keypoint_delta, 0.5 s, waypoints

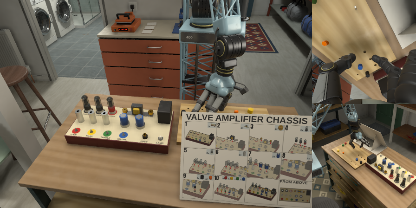R 228 587 706, -4 100 -3, -74 -5 -67, 46, tips 0 -36 176, 30 123 159, 0 34 178, -30 125 157. Base. Camera 708, -3 61 79, 100 5 0

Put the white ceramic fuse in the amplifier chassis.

R618542417503500480486499525t500500500i500502498m500500500r500500500 B500500500
